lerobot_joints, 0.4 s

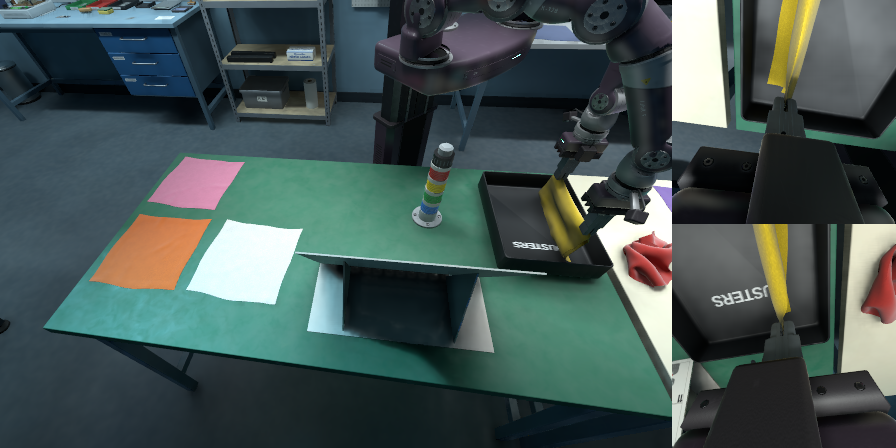R joints -14 73 9 62 0 35 -122, 552 -68 918, 1 0 -100, 69 73 1, 2. L joints -18 45 39 85 0 10 -25, 405 77 914, 0 0 -100, -69 -73 0, 2. Torso joints 882. Base. Camera 598 -818 1503, -55 35 -76, 57 82 -4
{"right_j1.pos": -14.0, "right_j2.pos": 72.8, "right_j3.pos": 8.7, "right_j4.pos": 62.5, "right_j5.pos": -0.2, "right_j6.pos": 35.2, "right_j7.pos": -122.4, "right_grip.pos": 2, "left_j1.pos": -18.1, "left_j2.pos": 45.5, "left_j3.pos": 38.6, "left_j4.pos": 85.2, "left_j5.pos": -0.3, "left_j6.pos": 10.5, "left_j7.pos": -24.9, "left_grip.pos": 2, "t1.pos": 881.9, "forward.pos": 0.0, "left.pos": 0.0, "turn_left.pos": 0.0}

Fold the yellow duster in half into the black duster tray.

{"right_j1.pos": -12.2, "right_j2.pos": 71.9, "right_j3.pos": 11.8, "right_j4.pos": 66.1, "right_j5.pos": -0.3, "right_j6.pos": 29.3, "right_j7.pos": -124.2, "right_grip.pos": 1, "left_j1.pos": -22.2, "left_j2.pos": 48.3, "left_j3.pos": 40.1, "left_j4.pos": 84.1, "left_j5.pos": 0.2, "left_j6.pos": 7.2, "left_j7.pos": -21.3, "left_grip.pos": 0, "t1.pos": 881.9, "forward.pos": 0.0, "left.pos": 0.0, "turn_left.pos": 0.0}
